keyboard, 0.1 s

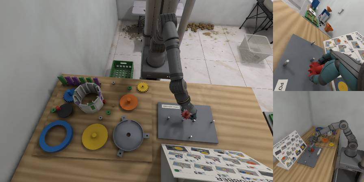R 281 706 290, -1 100 0, 78 1 -63, 35, tips 13 17 104, 17 63 105, 4 65 105. Base. Camera 1621, 0 85 53, 100 0 0

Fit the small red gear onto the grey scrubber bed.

> d10 f4 s3 x15
